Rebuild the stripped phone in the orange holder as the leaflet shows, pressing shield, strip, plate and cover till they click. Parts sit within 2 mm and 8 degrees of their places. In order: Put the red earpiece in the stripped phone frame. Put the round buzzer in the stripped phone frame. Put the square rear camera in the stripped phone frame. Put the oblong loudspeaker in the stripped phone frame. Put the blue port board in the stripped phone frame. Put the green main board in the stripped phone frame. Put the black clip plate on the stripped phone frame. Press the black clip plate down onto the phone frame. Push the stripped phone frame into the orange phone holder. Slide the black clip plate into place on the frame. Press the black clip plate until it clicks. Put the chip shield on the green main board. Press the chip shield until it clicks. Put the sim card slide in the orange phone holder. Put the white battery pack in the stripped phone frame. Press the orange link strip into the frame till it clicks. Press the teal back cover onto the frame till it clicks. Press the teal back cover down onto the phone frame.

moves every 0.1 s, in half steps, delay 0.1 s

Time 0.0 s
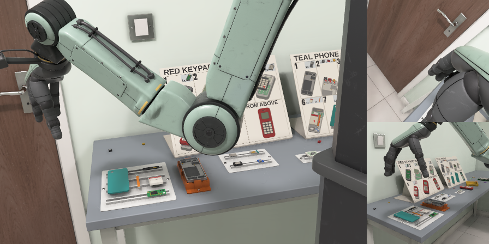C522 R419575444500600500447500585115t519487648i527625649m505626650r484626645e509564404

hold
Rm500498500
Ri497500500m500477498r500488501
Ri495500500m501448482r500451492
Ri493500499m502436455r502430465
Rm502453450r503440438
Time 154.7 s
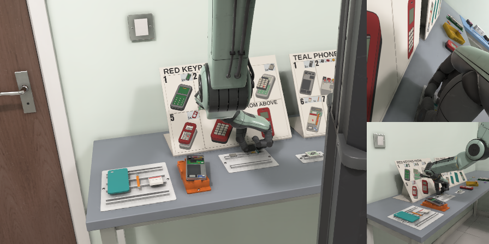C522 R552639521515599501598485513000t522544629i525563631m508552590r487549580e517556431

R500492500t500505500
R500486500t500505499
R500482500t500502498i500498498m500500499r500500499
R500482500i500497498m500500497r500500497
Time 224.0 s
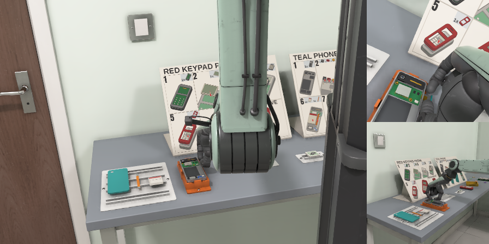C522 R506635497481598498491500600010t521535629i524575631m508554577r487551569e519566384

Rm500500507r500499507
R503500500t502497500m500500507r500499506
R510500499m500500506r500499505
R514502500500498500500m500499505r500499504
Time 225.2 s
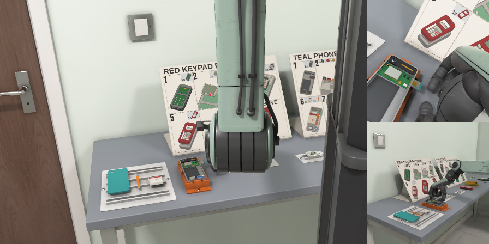C522 R513637497486599498483500599011t522534629i523578631m508552589r487548580e519566385

hold
hold
R494500497t500501500i500496500
R489500497t500503500i501495500
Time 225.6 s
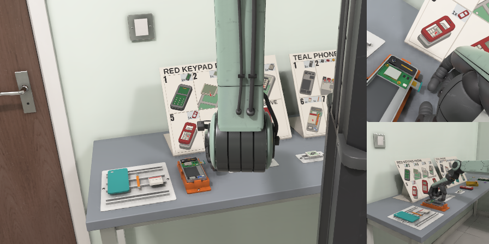C522 R513637497486599498483500599011t522535629i523578631m508552589r487548580e519566385

R492500497i501495500
Rt500503500i501495500
Rt500503500i500495500
Ri500495500
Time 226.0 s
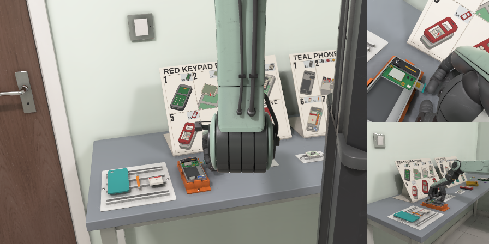C522 R512637496486599498483500599004t522538629i524570631m508552589r487548580e519566384

Rt500503500
Rt500504500
R494500500t500505500
R492498500t500500499
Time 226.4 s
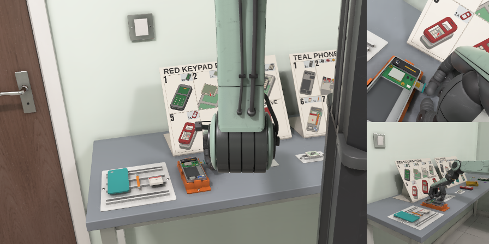C522 R511637496486599498483500599000t522542629i524568631m508552589r487548580e519566384

R490498498t500502498i501497498m500500499r500500499
R489498497t500502500i500500499m499500500r499500500
R489498497t500503500i500501500r499500500
R490498498r500500501
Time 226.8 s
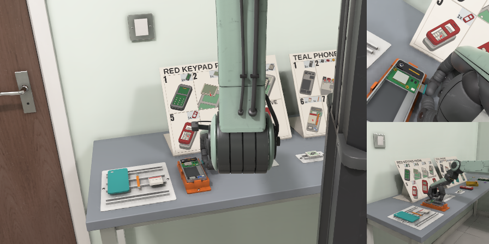C522 R509637496486599498483500599000t522544628i525566630m508552589r486548579e519566384

R490498498
R490498498r501500500
hold
hold
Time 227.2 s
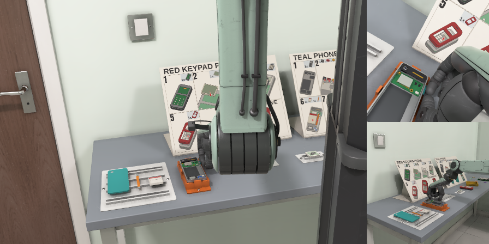C522 R507636495486599498483500599000t522545628i525568630m507552589r487548580e519565383

R504500499
R511498500
R513494502
R511492503
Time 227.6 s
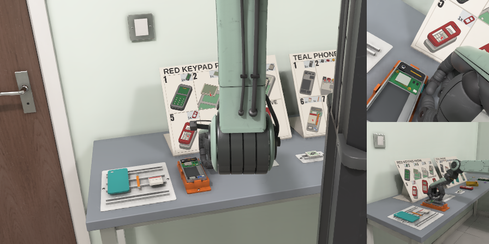C522 R509636495486599498483500599000t522545628i525568630m507552589r487548580e519565383

R508488503
R508486503
R508484503
R508484500
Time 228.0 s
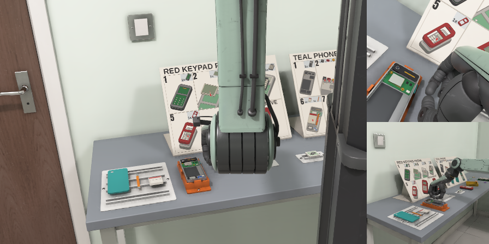C522 R511633496486599498483500599000t522545628i525568630m507552589r487548580e519566383

R506488500
hold
hold
hold
R497494500t500496500i499504500
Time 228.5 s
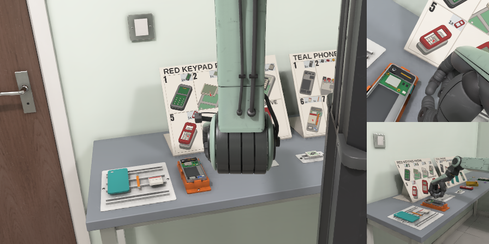C522 R512631496486599498483500599000t522545628i525568630m507552589r487548580e519566384

R496488498500498500500t500492500i499507500
R490492495499492501500t500489500i499510500
R483496494499488501500t500489500i499511500
R479500492500482503500t500489500i499511500
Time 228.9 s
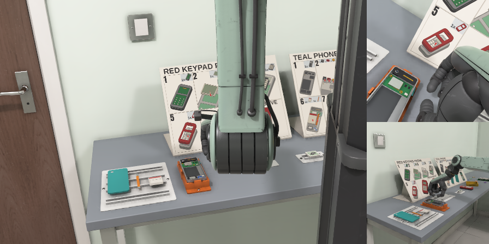C522 R510630495486599497478500598011t522535628i524578630m507552589r487548580e519566384

R473500489498476504500t500489502i499510500
R471500489497470506500t500493501i499506500
R468500489497468506500t500497500i499503500
R469500490497466506500t500499499
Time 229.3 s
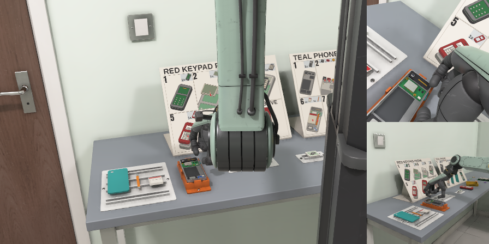C522 R503630493484598492458500591026t522525629i522587630m507552589r487548580e519566387

R469500490496464507500
R471500489496464507500
R471500489494464505500
R472500491494464505500
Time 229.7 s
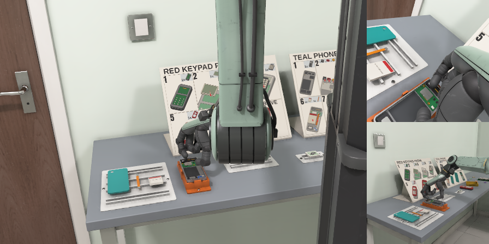C522 R496630490483597485435501576026t522525629i522588630m507552589r487548580e520566394

R473500492494464505500
R472500491493464504500
R471500492493466504500
R471500492493466504500
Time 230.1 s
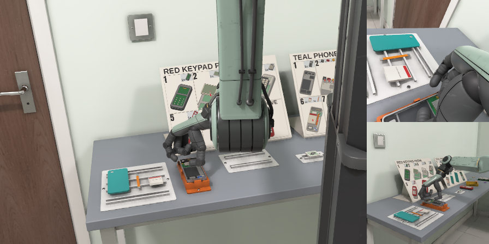C522 R490630488486596476417501556026t522525629i522588630m507552589r487548580e521565404

R472500491494464503500
R472498491494464503500
R469498490493464504500
R469500490493466501500
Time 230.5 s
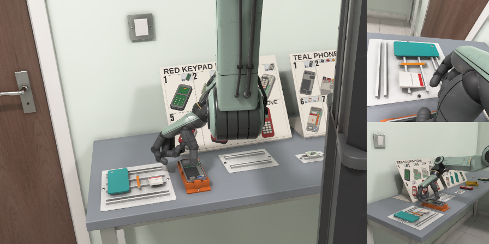C522 R485630486491595470406502534026t522525629i522588630m507552589r487548580e520563411

R468500489493466501500
R465500489493466501500
R465500489493466501500
R468500489494470500500
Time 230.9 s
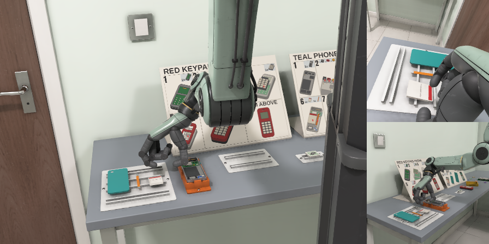C522 R478630483499593463400502508026t522525629i522588630m507552589r487548580e517560421

R471500489496476498500
R475500491497482500500
R480500494497486500500
R489504497497492500500
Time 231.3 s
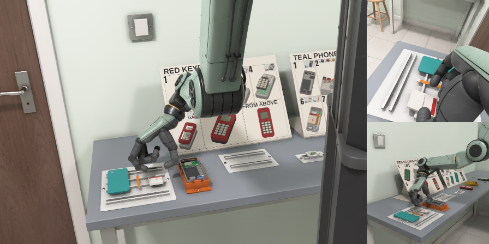C522 R472630481506592461401503490026t522525629i522588630m507552589r487548580e513558428

R494510497
hold
R500500500501500501500
hold
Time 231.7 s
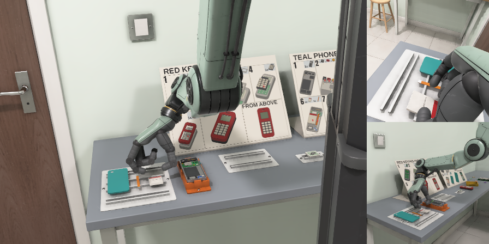C522 R471631480507591460401502487026t522525629i522588630m507552589r487548580e512557430

R500500500
R500504500
R500516500496500501500
R500528503494500503500
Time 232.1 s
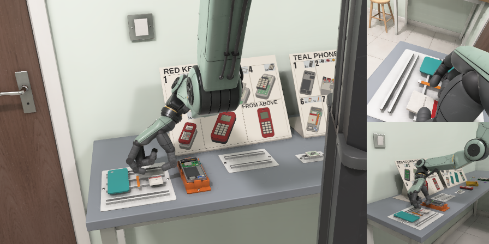C522 R471632480507591460401502487026t522525629i522588630m507552589r487548580e512557430

R500530503494500503500e496478531
R500526500
R500514500
hold
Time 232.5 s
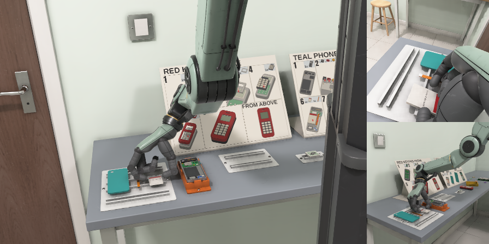C522 R471638480506590457401500487026t522525629i522588630m507552589r487548580e511553437

hold
hold
Rt500502500i500498500
Rt500505500i501495500
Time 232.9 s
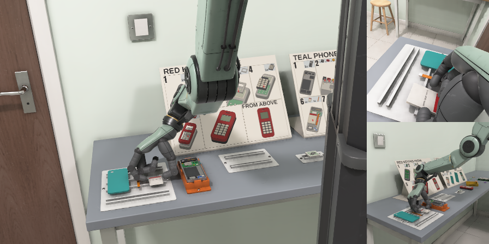C522 R471638480506590457401500487026t522525629i522587630m507552589r487548580e511553437

hold
Rt500504500i501495500
Ri500495500
Rt500502500i500495500
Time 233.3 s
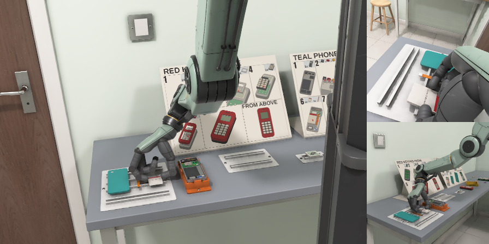C522 R471638480506590457401500487018t522530629i523581631m507552589r487548580e511553437

Rt500498500i500499500
Rt500501499i500497499m501500499r500500498
Rt501504498i501495497m501500496r500500496
Rt501506498i501494497
Rt500507498i501492497m500500496r500500496
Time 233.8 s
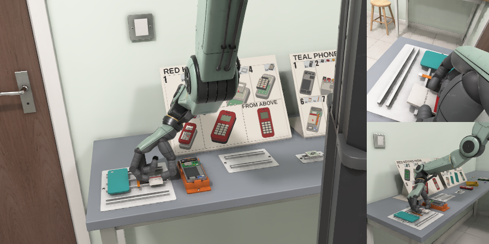C522 R471638480506590457401500487018t522529629i523580631m508552588r487548578e511553437

R500494500m500500496r500500497
R500486500m500500496r500500497
R500482497m500500496r500500497
R500482500
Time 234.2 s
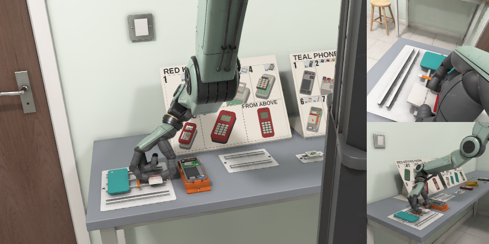C522 R471637480506590457401500487018t523529629i523581631m508552582r487548574e511553436

R500488500m500500496r500501497
hold
hold
R501490499m500501498r499501498
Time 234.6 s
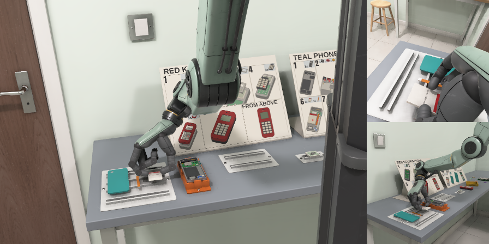C522 R471634480506590457401500487018t523529630i523580631m508552578r487549570e511554434

R504480499
R511480500503500500500
R518484502504500499500m500501500r500502499
R528490504506498500500
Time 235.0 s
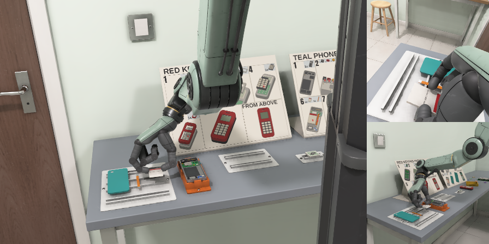C522 R472631480506591458401500487018t523529630i523580631m508553576r486550568e512555432

R538492506507498502500
R549494506510498499500
R556498505513498499500
R562500505514498500500
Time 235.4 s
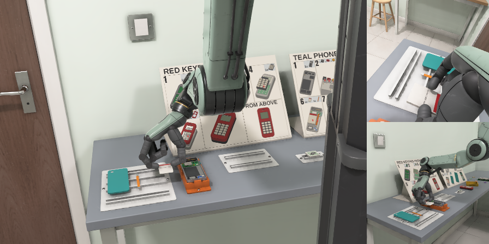C522 R480629482506593464401501486018t523529630i523580631m508554576r486552567e515557428

R562498508513498499500
R555500506510498499500
R542502504507498499500
R524508502504498499500
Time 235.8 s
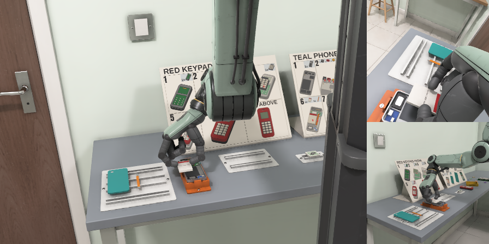C522 R495629484506596474401502485018t523529630i523580631m508554576r486552567e520559423

R510510502
R504508502
hold
hold
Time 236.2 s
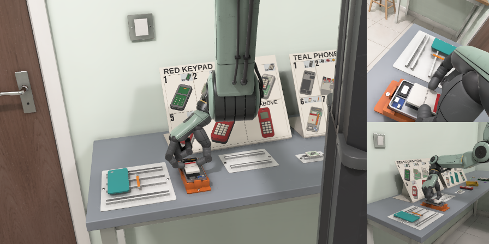C522 R497631484506597475401503485018t523529630i523580631m508554576r486552567e521559424

hold
R499506499
R497512500499498499500
R499510501
hold
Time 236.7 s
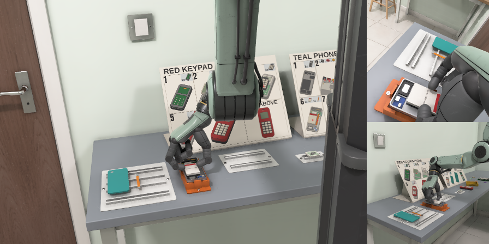C522 R497632484507596474401503484018t523529630i523580631m508554576r486552567e520559425

hold
hold
Rt499505497i501494498
Rt500502499i500498499
Rt500499500i500501500
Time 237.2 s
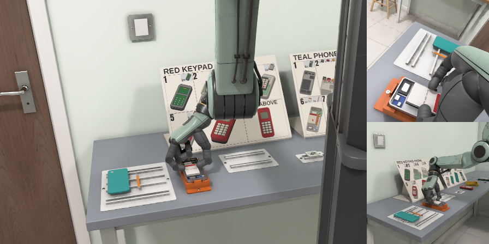C522 R497633484507596474401503484018t522530630i523581631m508554576r486552567e520558425

hold
Rt500498500i500501500
Rt500498500i500502500
Rt500496500i499504500
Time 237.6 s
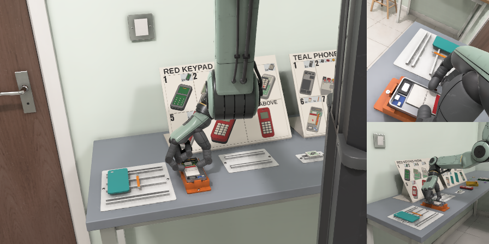C522 R497633484507596474401503484020t522528630i523581630m508554576r486552567e520558425

Rt500496500i499508500m500499504r500498503
Rt500498500i499508500m500500507r500497507
Rt500500499m500500507r500497508
Ri500500499m500500507r500499507
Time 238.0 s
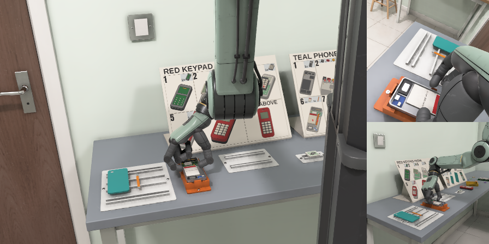C522 R497633484507596474401503484027t522524629i522588630m508553580r486550571e520558425

R500492500i500498500m500499506r500500505
R500484500m500499505r500500504
R500482503
R500484503499500501500i500499500
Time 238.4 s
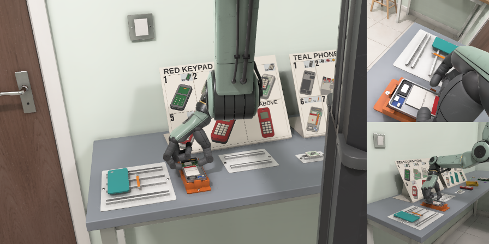C522 R497630484507596475401503484026t522525629i522588630m508552589r486549579e520559424

R498488507
R498492513
hold
hold
